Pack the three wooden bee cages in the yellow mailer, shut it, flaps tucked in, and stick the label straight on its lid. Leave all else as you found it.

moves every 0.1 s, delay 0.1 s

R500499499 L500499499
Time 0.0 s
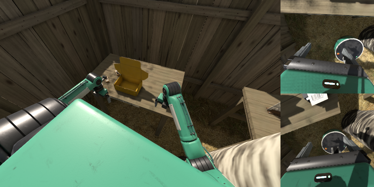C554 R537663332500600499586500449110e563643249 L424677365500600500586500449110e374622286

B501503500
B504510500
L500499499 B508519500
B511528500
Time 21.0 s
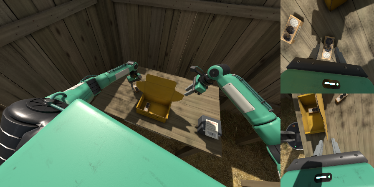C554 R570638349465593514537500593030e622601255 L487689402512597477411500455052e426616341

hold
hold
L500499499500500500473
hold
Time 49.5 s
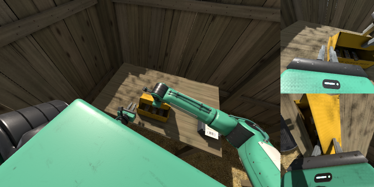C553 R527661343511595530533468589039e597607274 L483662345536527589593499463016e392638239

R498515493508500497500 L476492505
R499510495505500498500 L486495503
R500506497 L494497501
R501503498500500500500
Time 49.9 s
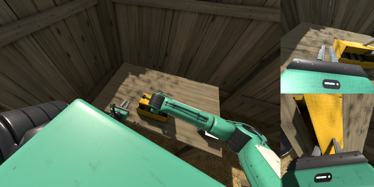C553 R526666341516590540532457584039e597611271 L474659348536527589593499463016e383631240

hold
hold
R499504493498500501540
R497507488497499502540
R496508486496499502533
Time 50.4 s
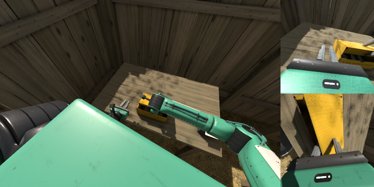C554 R526667339515591539532458585062e598612270 L474659348536527589593499463016e383631240

R496509485494500502500
R496512486491500503500
R497515489488500504500
R499515493487500505500e496501502
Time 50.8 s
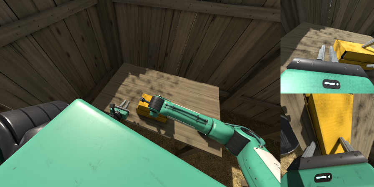C554 R524672334511595529533469589085e596614269 L474659348536527589593499463016e383631240

R500513496488500504500
R500507497493500503500
hold
R500502498
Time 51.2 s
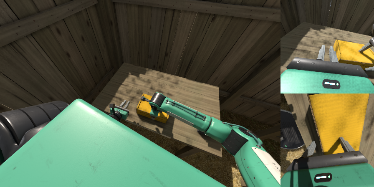C554 R523676333506598517534482592085e596614270 L474659348536527589593499463016e383631240

R501502498499500500500
R501500498 L501499499500500501484
R501492498 L502500500500501505500
R501481498499499500500 L504500501500503510500
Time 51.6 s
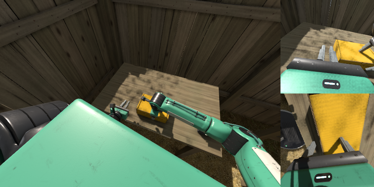C554 R523674333506598516534483592085e596614270 L474659348536529589593502462000e382631242

R506470496501494498500 L508499502500505516500
R512467493503487495500 L510499503500507521500
R518476489504480492500 L511500503499509524500
R521489487505475490500 L511500503499511526500
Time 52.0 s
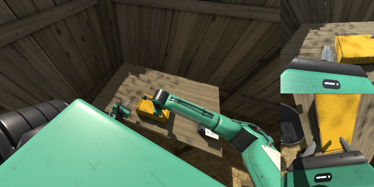C554 R528663330509597521515477596085e603606271 L478659349534539585584528453000e377629261

R524497486505474489500 L512500503499512526500e495492558
R524500486504474488500 L512500503499513526500
R524501486503475487500 L511500504499514525500
R524501485503475487500 L511500503498515524500
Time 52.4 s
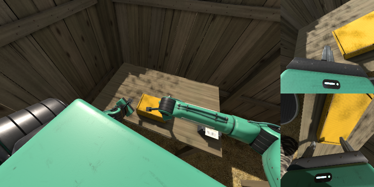C554 R537662325515594531477472593085e611600268 L483659351532552579560553441000e376627279

R525501484503475486500 L512499503498516524500
R525502484503475485500 L512499503498516523500
R526502484502476485500 L512499503497517522500
R526503484502476484500e517477494 L512499503497518522500
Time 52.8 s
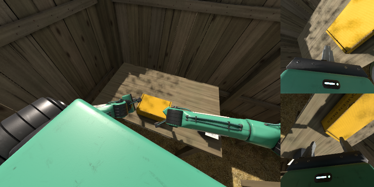C554 R549663318521588544434480572085e622590264 L488660353528567569517567428000e381623301

R526503483502477483500 L511499503497519522500
R526503483501478483500 L511499503497519521500
R526503483501478483500 L512499503496520519500
R526503483501478482500 L512499503496521518500
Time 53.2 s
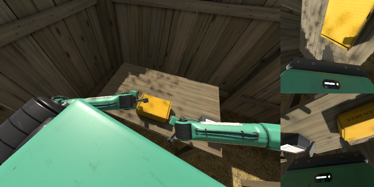C554 R561665311526580554410499544085e628581261 L493660355523579557474562426000e388621315

R525504483501479481500e513497484 L512499503496521518500
R525504483501480480500e517511472 L512499503495522517500
R525504482501480479500e518519464 L512498502494523516500
R525503483501481478500e518518461 L511498502494523515500
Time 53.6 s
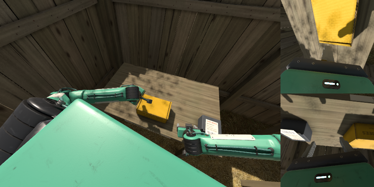C554 R572667304530571564405528513085e635583250 L498660357518588544436544437000e396617326

R525503482500481478500e517515459 L511498503494523515500
R525502482500482478500e516512457 L511498503494524514500
R525501481500482477500e515510455 L512498502493525512500
R525499479500483477500e514507452 L511498502493525511500
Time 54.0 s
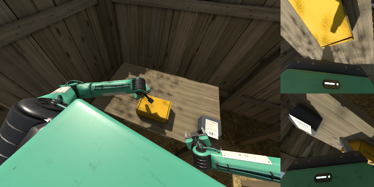C554 R582668297533562572417555490085e640588236 L503659358512594531412525459000e402615333

R525498478499484477500e512505450 L511498503493525510500
R525497478499484476500e510503448 L511497503492525509500
R525496477498484476500e508498449 L511497503492525508500
R525496478498485476500e506494453 L511498502492526507500
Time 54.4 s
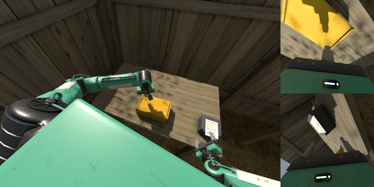C554 R594667286534550580452582469085e646590208 L509659360506599515400506499000e413610341

R525497483499487476500e504493462 L510498502491525506500
R499499499500500500500 L499499498501499500500 B500500500
L496498495505488497500
hold
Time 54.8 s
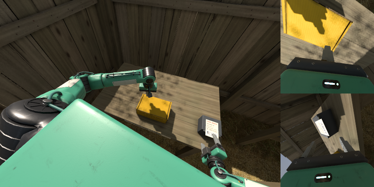C554 R596667284533548581460585466085e646589204 L510658360504599511400503508000e415609343

hold
hold
hold
B499506500
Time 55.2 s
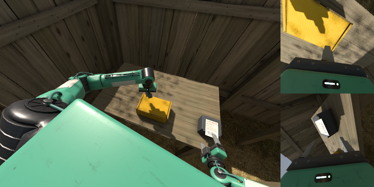C554 R596667285533548581460585466085e647589204 L510659360505599511400504508000e415609343

B495518500
B492533500
B489545500
R494497501 B488549500
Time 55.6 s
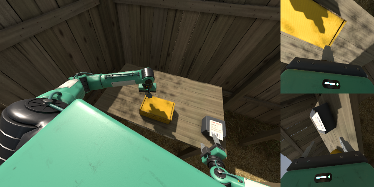C553 R595667285533548581459585466085e647590205 L508658361504599511400503508000e415609343

B488547500
B490538500
B494525500
hold
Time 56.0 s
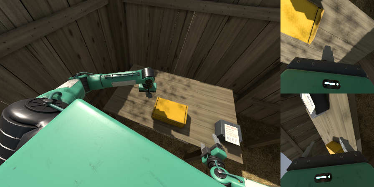C554 R597666284533548581460585466085e649589204 L511659360505599511400504508000e417609342

hold
hold
hold
hold
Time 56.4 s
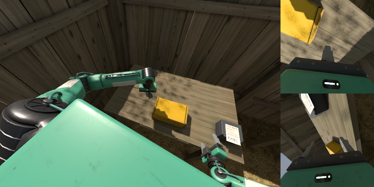C553 R596667285533548581460585466085e645589204 L510658360504599511400503508000e414609343

hold
hold
hold
R502499498500500500467 L502499499
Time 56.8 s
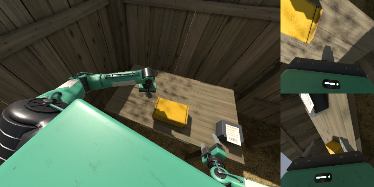C554 R596667285533548581460585466085e647589204 L510659360505599511400504508000e415609343

R509498495500499498500 L510499497499503501500
R519498492500499496500e503492478 L521498494498506501500
R534497487500498493500e504486463 L536498490496509502500
R545496481500497491500 L547498488496512503500
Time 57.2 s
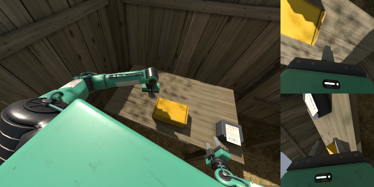C554 R605666281535546582466587465052e648586195 L519658358503600507401502516000e425611344

R552496479500496490500 L552498488496514503500
R553496480499495490500e498477453 L549498489496513502500
R550498486499495492500 L538498491497509501500
R543501493499497495500 L524498493498506501500
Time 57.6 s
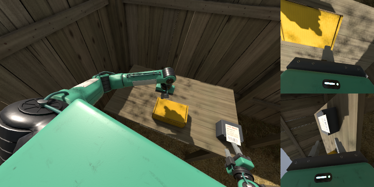C554 R625665274535543583479590462052e647577179 L538658354500600501406500533000e442612347

R528503505499499497500 L511499497
R512506513
R503504510
R499500503
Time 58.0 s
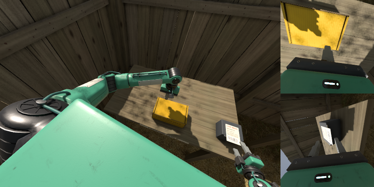C554 R636667277535542583483591461052e647575176 L543658353500600500407500536000e450611346

hold
hold
hold
hold
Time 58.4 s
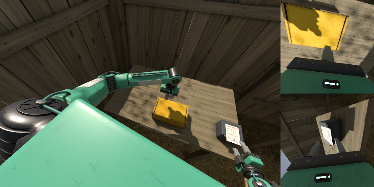C553 R636667277535542583483591461052e647575177 L543658353500600500407500536000e450611347

R498499501 L498500501
R498499501 L497500501
hold
R498499500 L498499500
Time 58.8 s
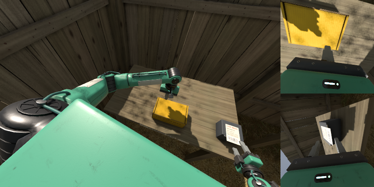C554 R636667277535542583483591461052e647575177 L543658353500600500407500536000e450611347

hold
hold
R501502503500498500500
R502506508
R503507511500499499500
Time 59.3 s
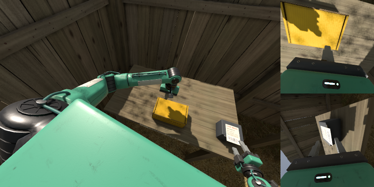C553 R636669279534542584484591461052e648576179 L543658353500600500407500536000e450611347

R503506512
R504505511
R503503510
R501501505
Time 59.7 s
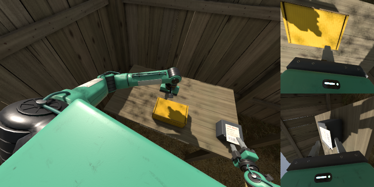C554 R638672283534542584485591461052e648578182 L543658353500600500407500536000e450611347

hold
hold
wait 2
R499499500500500500460
R499499500500500500460
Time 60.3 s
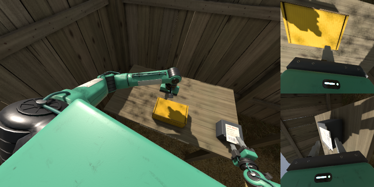C554 R639672284534542584484591461046e648579183 L543658353500600500407500536000e450611347

R499499500500500500460
R498499500500500500476
hold
R498500499
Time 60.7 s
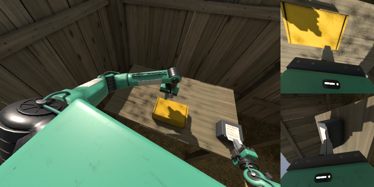C554 R639672284534542584484591461000e648579184 L543658353500600500407500536000e450611347

hold
hold
R498492499
R498484499
R498477499
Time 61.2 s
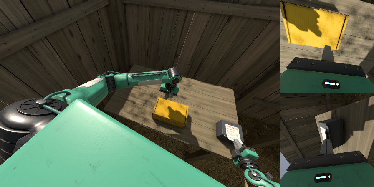C554 R638669284534542584484591461000e648577181 L542658353500600500407500536000e450611347

R499475499
R499470500e500485489
R497467501e500483488
R489470505
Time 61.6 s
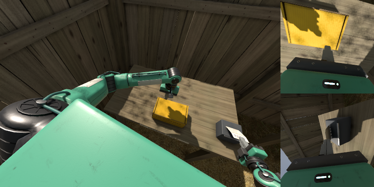C554 R638656285534542584484591461000e648570176 L543658353500600500407500536000e450611347

R479478510
R467489517
R458497523
R454500525
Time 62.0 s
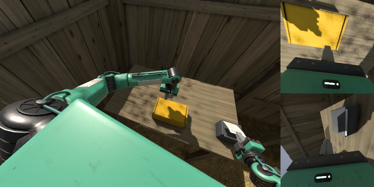C553 R628651290534543584484590461000e649571180 L543658353500600500407500536000e450611347

R453500525e502518549
R452501524500499500500e498519552
R453501524e494521552
R453500524
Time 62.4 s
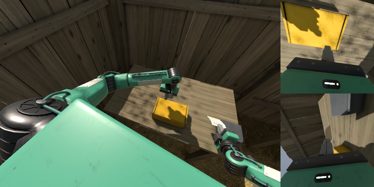C554 R605652303533543584484591460000e649582205 L543658353500600500407500536000e450611347

R453500524
R454500524
R454500524
R453501524e476518552
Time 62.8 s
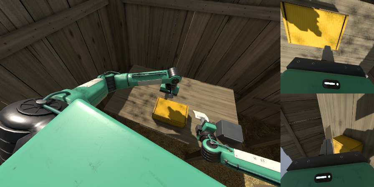C554 R587652312533543584485591460000e644590222 L543658353500600500407500536000e450611346

R453501524e473508558
R454501525e470508554
R454502524e467506551
R457503521500499500500e467502547
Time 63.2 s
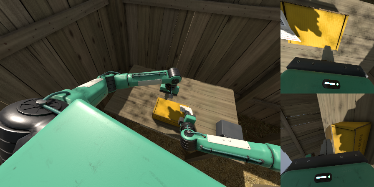C554 R567653324533543584484590460000e632596245 L543658353500600500407500536000e450611346

R462504519e469505536
R471504515
R481502509
R491501503
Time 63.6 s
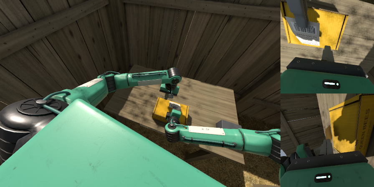C554 R552655332533542585485591460000e619598261 L543658353500600500407500536000e450611346

R498500500
hold
hold
hold
hold
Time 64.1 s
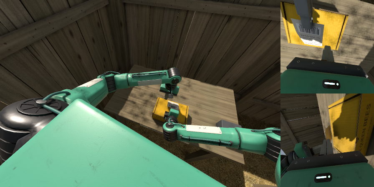C554 R551655332532542585485591460000e617599263 L543658353500600500407500536000e450611346

R500499498
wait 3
R499505496 L508501495
R498511494 L517504491
R498515494 L524507488
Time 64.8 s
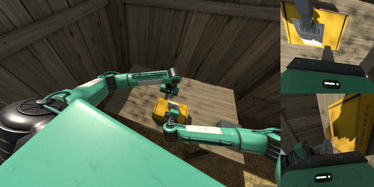C554 R551656332532542585485591460000e617600262 L544658352500600500407500536000e452612346

R499516494 L526509488
R498518494 L521515490500499500500
R497518494 L513520494
R497516494 L505521496
